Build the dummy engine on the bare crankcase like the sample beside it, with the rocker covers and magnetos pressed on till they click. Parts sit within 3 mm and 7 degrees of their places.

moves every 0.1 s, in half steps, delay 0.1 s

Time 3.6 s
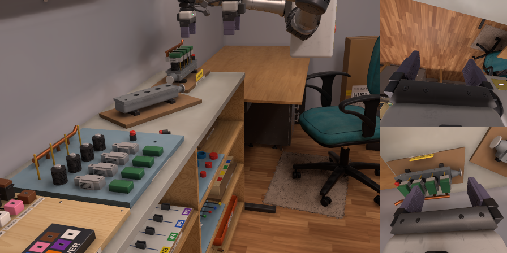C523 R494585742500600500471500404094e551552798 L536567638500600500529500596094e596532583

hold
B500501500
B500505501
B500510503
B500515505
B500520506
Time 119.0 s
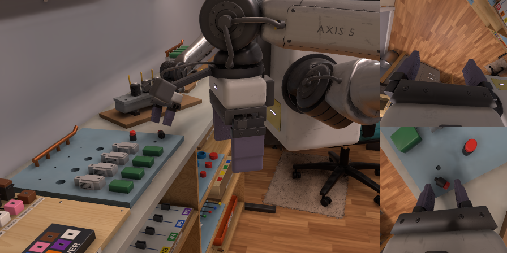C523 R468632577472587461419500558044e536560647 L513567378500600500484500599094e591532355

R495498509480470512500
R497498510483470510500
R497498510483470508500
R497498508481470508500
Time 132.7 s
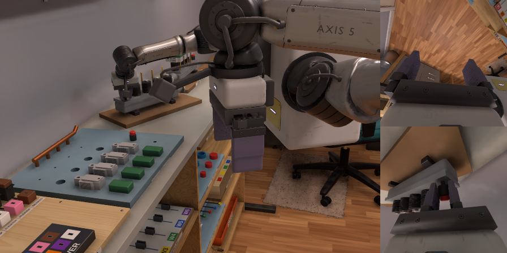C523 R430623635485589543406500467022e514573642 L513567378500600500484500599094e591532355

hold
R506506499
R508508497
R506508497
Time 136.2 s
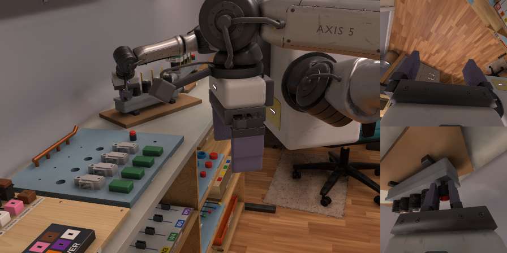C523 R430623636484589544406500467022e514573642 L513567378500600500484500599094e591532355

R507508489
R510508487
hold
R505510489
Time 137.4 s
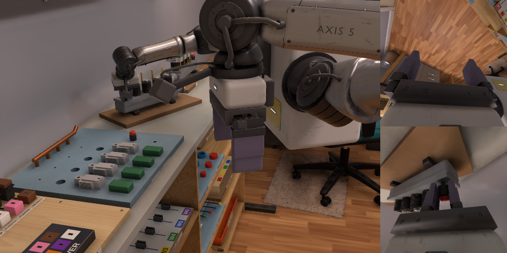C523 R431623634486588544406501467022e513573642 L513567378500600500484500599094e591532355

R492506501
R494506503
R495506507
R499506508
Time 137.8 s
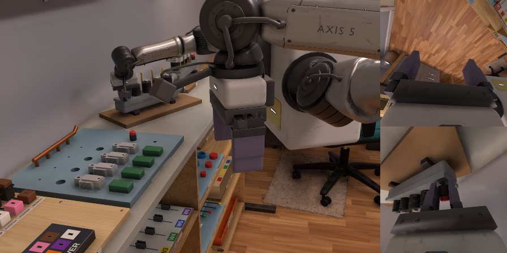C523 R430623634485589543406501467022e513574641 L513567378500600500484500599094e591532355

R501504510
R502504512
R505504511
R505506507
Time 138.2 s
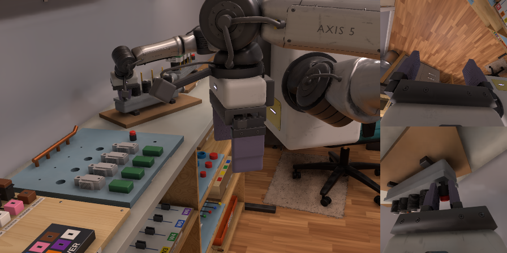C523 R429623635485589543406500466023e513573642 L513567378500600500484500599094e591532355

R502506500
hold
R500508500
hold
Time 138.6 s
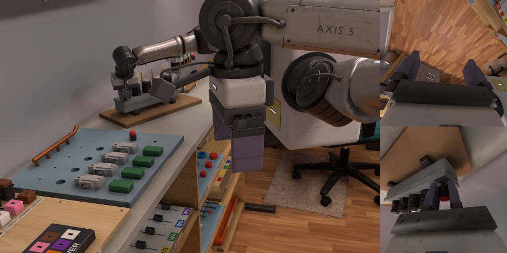C523 R430623636485589543406500467022e514573642 L513567378500600500484500599094e591532355

hold
hold
R502506498
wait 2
R504508499
R506508497
R508508497
R511508495
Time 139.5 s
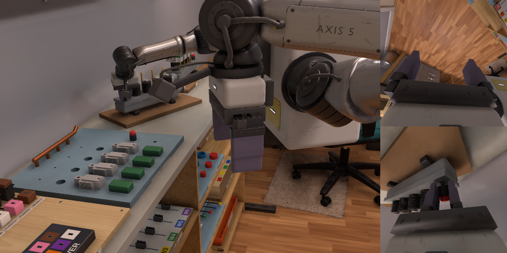C523 R430623636484588544406499467022e514573642 L513567378500600500484500599094e591532355

R509508493
hold
R505508493
R503508492
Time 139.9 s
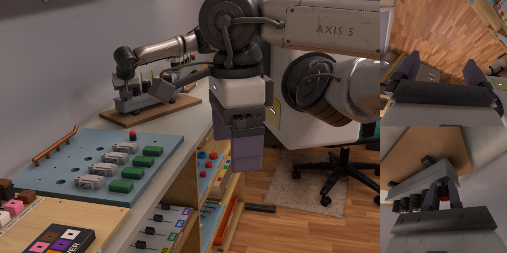C523 R431623635484588544406499467022e515573642 L513567378500600500484500599094e591532355

R503508492496502498500
R505510491496504498500
R503508490496500498500
R501508490496494498500
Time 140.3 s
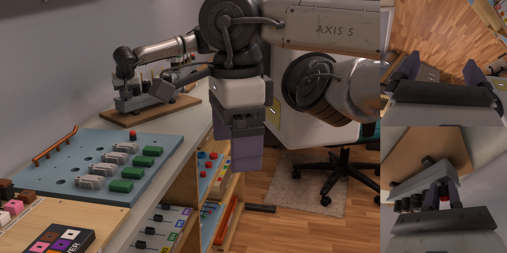C523 R431623635485588544405500468022e514573642 L513567378500600500484500599094e591532355

R501510488498492498500
R501510490498496500500
R501508490496502500500
R499508490496506500500
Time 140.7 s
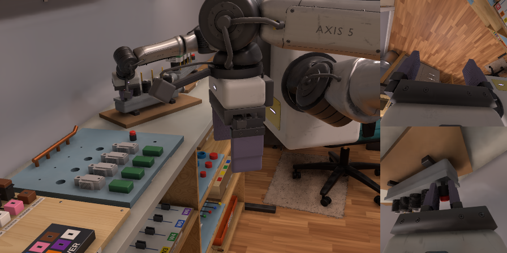C523 R431623635484588545406500466022e514573642 L513567378500600500484500599094e591532355

hold
R497508492496496500500
R497508492496492500500
R499508492496494500500
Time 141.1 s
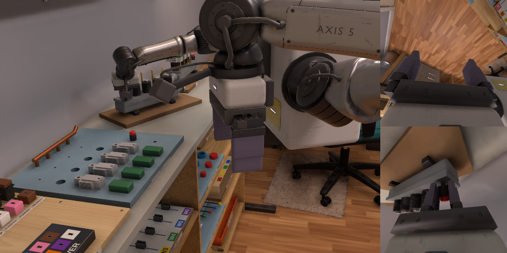C523 R431623635485588544406501467022e514573642 L513567378500600500484500599094e591532355

R497508492496500500500
R497508492496506500500
R499508492
R499506492498498502500
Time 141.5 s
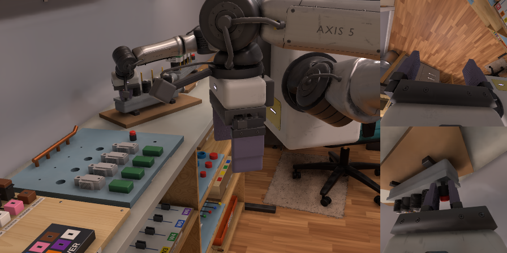C523 R431623635486589544405501468022e513573642 L513567378500600500484500599094e591532355

R497506490498492502500
R497508490498492500500
R499508494498498500500
R500508498498506500500
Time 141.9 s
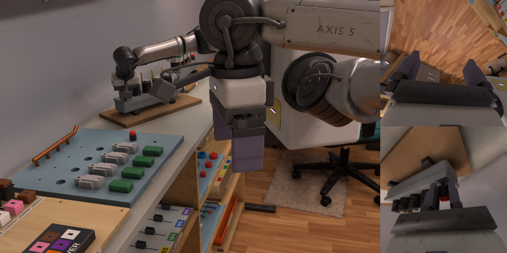C523 R430623634484588544406500465022e514573642 L513567378500600500484500599094e591532355

R498506498
R498508498498500500500
R498508500498494500500
R498506502498492500500
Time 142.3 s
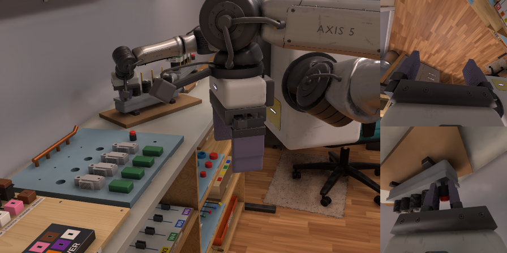C523 R430623635485589544406500467022e513573642 L513567378500600500484500599094e591532355

R496506501500498500500
R498506504500506502500
R497506506500508502500
R499506508500502500500
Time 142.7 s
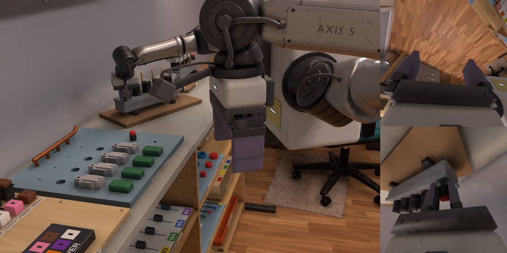C523 R430623635485589543405500467022e514573642 L513567378500600500484500599094e591532355

R499506508500496500500
R501506506502492500500
R505506505502496500500
R505506505500504500500
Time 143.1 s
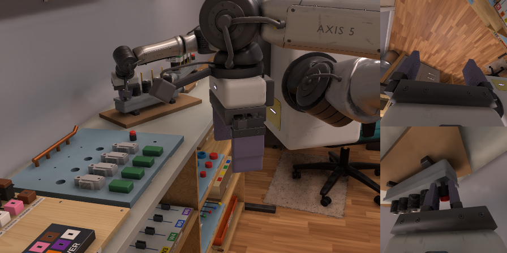C523 R430623635484589543407500464022e514573642 L513567378500600500484500599094e591532355

R507506505500508498500
R508506501
R508508499502498498500
R504508497500494498500
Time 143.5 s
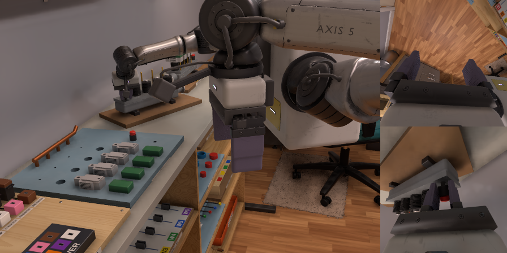C523 R431623635485589543405499467022e514573642 L513567378500600500484500599094e591532355

hold
R505508495498502498500
R503508492498506498500
R501508490
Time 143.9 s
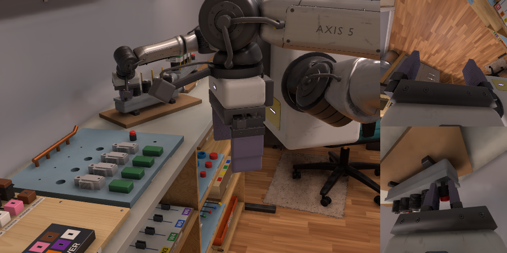C523 R431623635484589544406500467022e515573642 L513567378500600500484500599094e591532355

R499508492498500498500
R497508492498494500500
R495508491498492500500
R495508493498498500500
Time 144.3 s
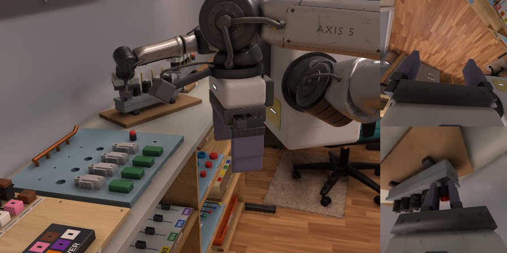C523 R431623635485588544406501466022e514573642 L513567378500600500484500599094e591532355

R495508495498504502500
R492506497498506502500
R494506499498500502500
R494506501498494502500
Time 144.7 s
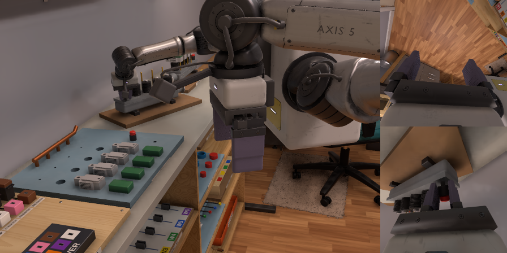C523 R430623635486589544405501468022e513574642 L513567378500600500484500599094e591532355

R498506504498492500500
R501506506500498500500
R503506508500504502500
R505506509502508500500
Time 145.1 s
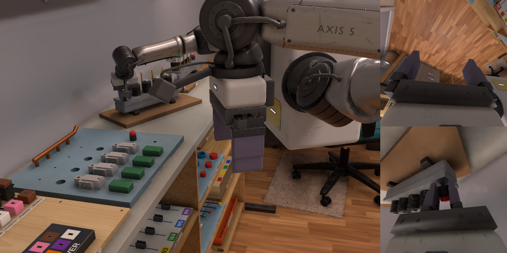C523 R430623635484589542406500465022e514573642 L513567378500600500484500599094e591532355

R505506509502504498500
R507506507500498498500
R509506505500494500500
hold
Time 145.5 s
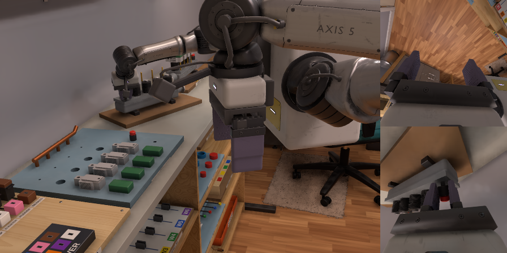C523 R430623636484589542406499466022e514573642 L513567378500600500484500599094e591532355

R506506501502502498500
R506506499500508498500
R506508497
R505508495500498498500
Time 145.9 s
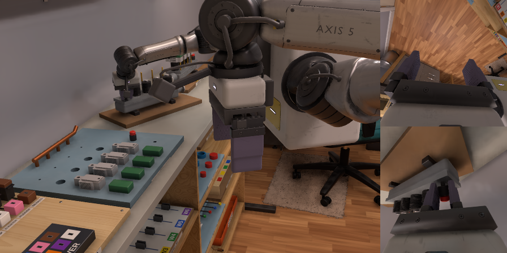C523 R431623636484589543405499468022e515573642 L513567378500600500484500599094e591532355

R503508492500494498500
R503508490498494498500
R501508488498500498500
R499508490496506498500
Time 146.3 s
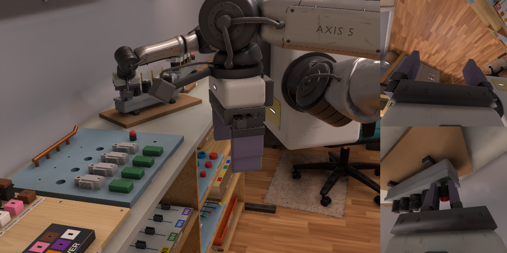C523 R431623635483588544406500465022e515573642 L513567378500600500484500599094e591532355

R497508490496506500500
R495506489498500500500
R493506491498494500500
R493506493496492500500
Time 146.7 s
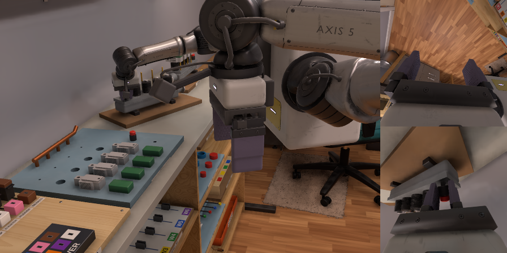C523 R431623634485588545405501467022e514574642 L513567378500600500484500599094e591532355

R492506497498496502500
R494506499498504502500
R494506501498508502500
R494506503500502502500
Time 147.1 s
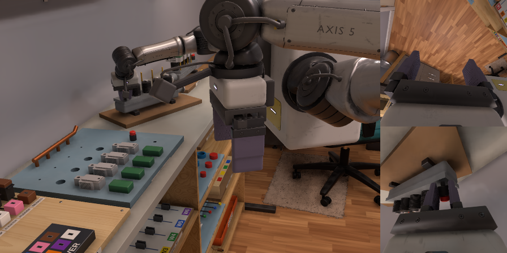C523 R430624634486589543405501467022e513574642 L513567378500600500484500599094e591532355

R496506503
hold
R498506504500500500500
hold
R500500500
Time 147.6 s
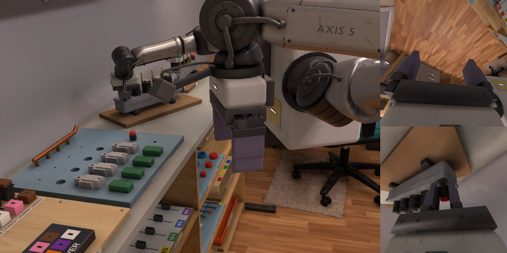C523 R430624634486589543405500468022e513574641 L513567378500600500484500599094e591532355

R500498502
R499498506500498500500
R499496510
R500496512
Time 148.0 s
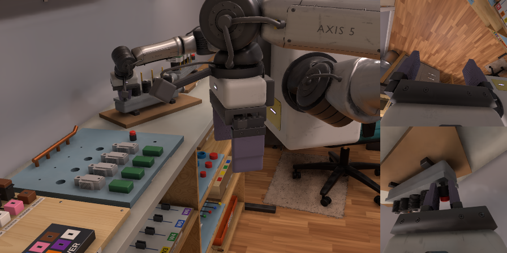C523 R429623635485589543406500467022e513574642 L513567378500600500484500599094e591532355

R500498514
R500500512
R501500506
R500500502
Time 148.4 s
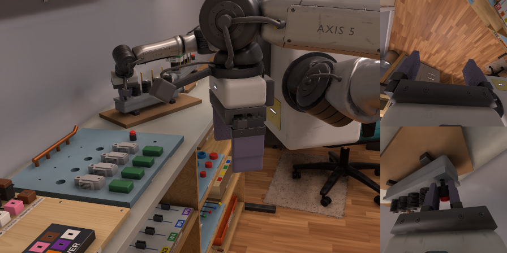C523 R430623637485589543406500467022e514573642 L513567378500600500484500599094e591532355

hold
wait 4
R500502498
R502504496
R502506498
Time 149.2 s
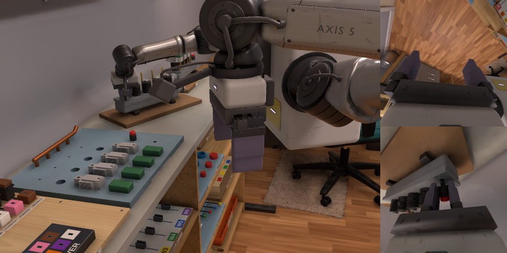C523 R430623637485589543406500467022e514573642 L513567378500600500484500599094e591532355

R500506500
R500506500
R500506500
hold
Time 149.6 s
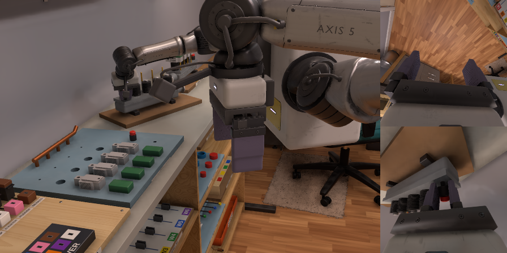C523 R430624637485589543406500467022e514573642 L513567378500600500484500599094e591532355

hold
hold
R500500498
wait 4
R500500496498500500500
R503500494496500500500
R503500492494500497500
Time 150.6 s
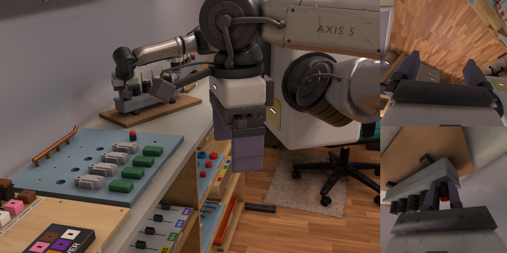C523 R430625637485589543406500467022e514574642 L513567378500600500484500599094e591532355

R503500490492500497500
R503500488490500497500
R506502487490498497500
R506502485490498497500
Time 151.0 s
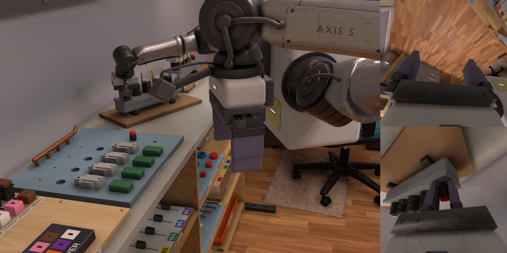C523 R430624637486591539406500467022e514573642 L513567378500600500484500599094e591532355

R506504485490500497500
R506504485491500495500
R506506485491500495500
R504506484
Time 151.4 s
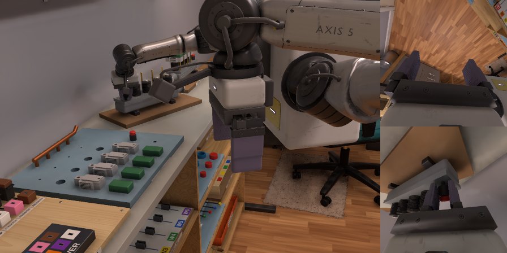C523 R430624636487593535406500467023e514573642 L513567378500600500484500599094e591532355

R504508486494500497500
hold
hold
hold
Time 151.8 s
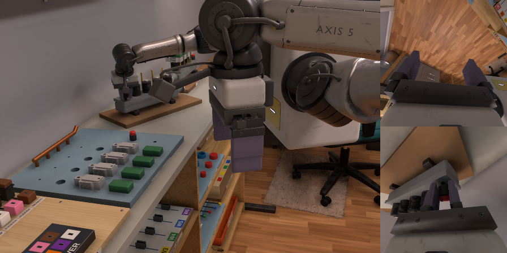C523 R430624636488593534406500467022e514573642 L513567378500600500484500599094e591532355

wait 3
R503508492
R503508492498498500500
R501508494504498500500
R500506496508500503500
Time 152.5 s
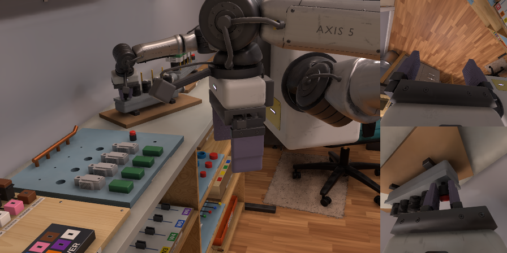C523 R430624636487593535406500466022e514573642 L513567378500600500484500599094e591532355

R500506496512500503500
R500506498514500504500
R500506498515500506500
R500506498515500506500
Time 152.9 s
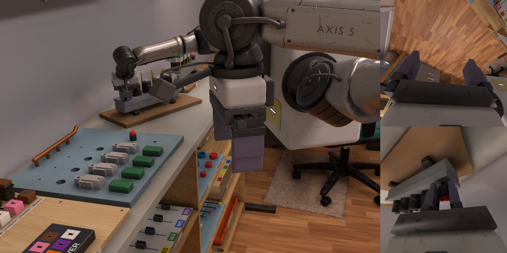C523 R430624635485588544406500467022e514573642 L513567378500600500484500599094e591532355

R500506498515498506500
R500506498515498506500
R500506500513500506500
R500506500512500503500
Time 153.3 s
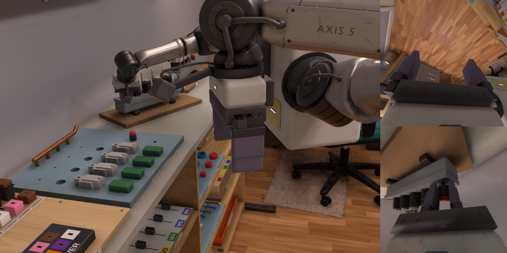C523 R431624635480581555406500466022e514574642 L513567378500600500484500599094e591532355

hold
R500500498
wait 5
R500500500500500500513
hold
hold
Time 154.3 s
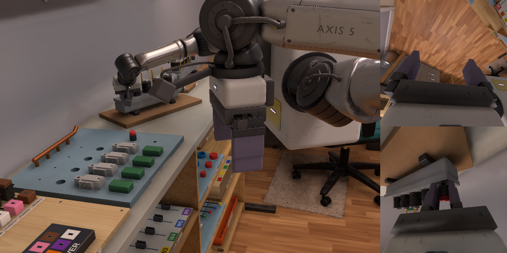C523 R431624635479579558406500466022e514575642 L513567378500600500484500599094e591532355

hold
hold
hold
R500500500498500500500
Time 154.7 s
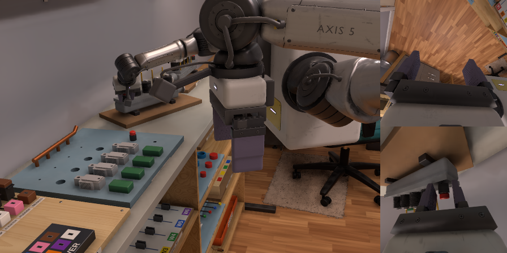C523 R431624635479579558406500466035e514575642 L513567378500600500484500599094e591532355

R500500500494500497500
R500500502490500497500
R500500502486500496500
R500500502481500494500
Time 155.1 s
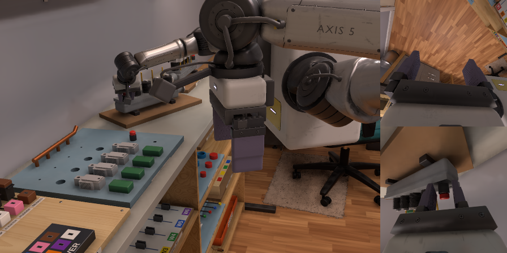C523 R431625635481582554406500466035e514574642 L513567378500600500484500599094e591532355

R500500502475500491500
R498500502473500491500
R500502502471500490500
R500502500469500490500
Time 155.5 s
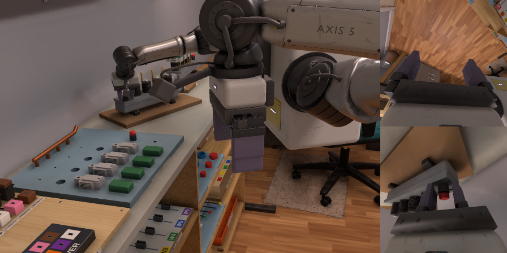C523 R430625636487592537406500466035e514573642 L513567378500600500484500599094e591532355

R500502502467500490500
R498502502469500490500
R500502502473500491500
R500502500479500491500
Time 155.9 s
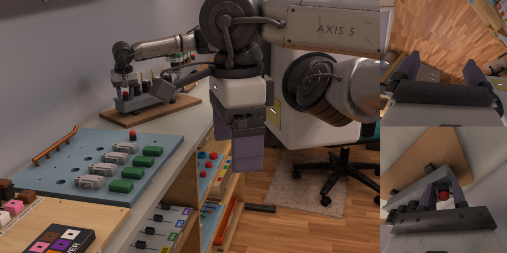C523 R430625636494599514406499466035e514573642 L513567378500600500484500599094e591532355

R500502500483500494500
R500502500486500496500
R500502502490500497500
R500500502494500497500
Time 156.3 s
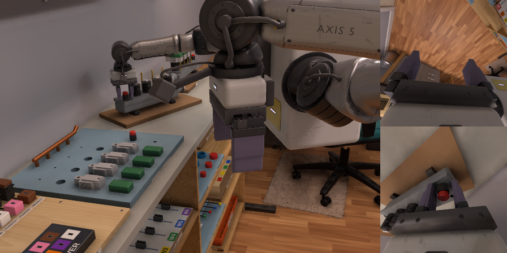C523 R430625636499600502406499466035e512574641 L513567378500600500484500599094e591532355

hold
hold
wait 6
R502500500500500500465
hold
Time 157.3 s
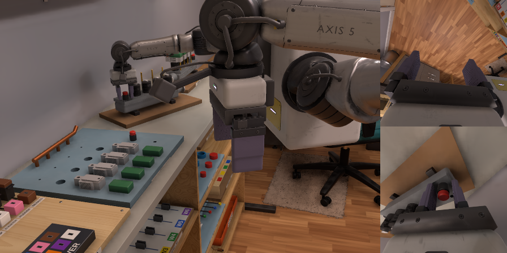C523 R430625636499600500406499466035e512574641 L513567378500600500484500599094e591532355

hold
hold
hold
hold
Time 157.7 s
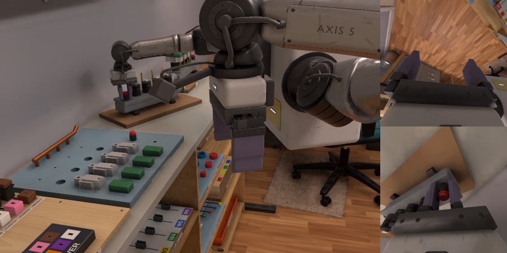C523 R430625636499600500406499466023e512574641 L513567378500600500484500599094e591532355

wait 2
R500504500
R500508500
R500512500
R500514500
R500520500
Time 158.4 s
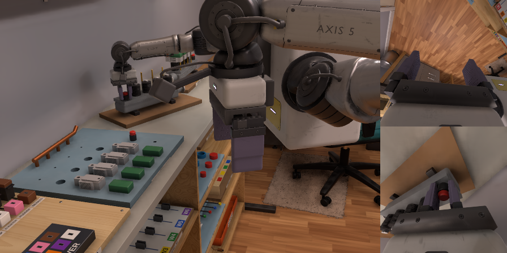C523 R430626636500600500406500466022e512574641 L513567378500600500484500599094e591532355

R500500498
hold
R500500500
hold
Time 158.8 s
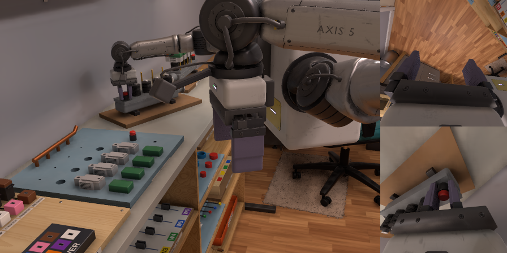C523 R430626636499600500406500466022e512574641 L513567378500600500484500599094e591532355

hold
hold
R500500500500500500513
hold
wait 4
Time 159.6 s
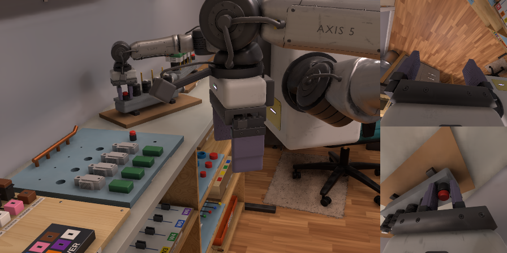C523 R430626636499600500406500466033e512574641 L513567378500600500484500599094e591532355

hold
R500492500
R500478500500500500509
R500462496
